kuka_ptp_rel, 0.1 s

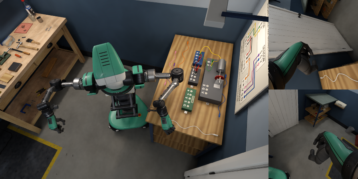R joints 118 103 -74 115 105 -80 28, 415 -394 231, 0 35 -94, 100 -8 -3, 10, tips 18 29 107, 17 65 108, 6 44 74, -10 40 66, -22 39 59. L joints 143 80 -111 121 62 -81 14, 516 387 205, 14 56 -82, -97 24 -1, 9, tips 18 -29 106, 18 -64 108, 7 -43 74, -10 -40 66, -21 -39 59. Torso joints 183. Base. Camera 825 224 1347, -50 -5 -86, 9 99 -11

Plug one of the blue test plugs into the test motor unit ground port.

R: GRIP(9.7)
L: PTP_REL {A1 -0.53, A2 2.45, A3 0.52, A4 -0.90, A5 0.16, A6 -0.50, A7 0.93}
L: GRIP(9.1)
